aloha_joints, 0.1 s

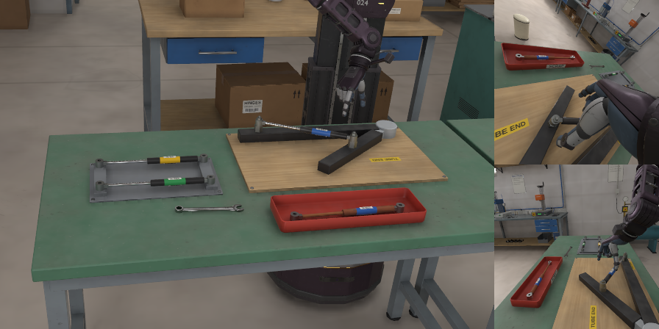R joints 99 26 -132 109 -129 71 -31, 509 -113 148, 10 16 -98, 69 -72 -5, 54, tips 13 -4 104, 12 89 104, 5 37 62, -8 34 55, -18 33 50. Torso joints 809. Base. Camera 2119 -576 843, -87 9 -48, 7 100 6
[1.734, 0.452, -2.295, 1.908, -2.246, 1.248, -0.541, 0.67, 0.013, -0.004, 0.104, 0.012, 0.089, 0.104, 0.005, 0.037, 0.062, -0.008, 0.034, 0.055, -0.018, 0.033, 0.050, 0.809, 0.000, 0.000, 0.000]

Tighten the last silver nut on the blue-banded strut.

[1.781, 0.739, -2.276, 2.168, -2.572, 1.101, -0.531, 0.76, 0.014, -0.010, 0.104, 0.013, 0.089, 0.104, 0.005, 0.037, 0.061, -0.008, 0.034, 0.056, -0.018, 0.033, 0.050, 0.809, 0.000, 0.000, 0.000]
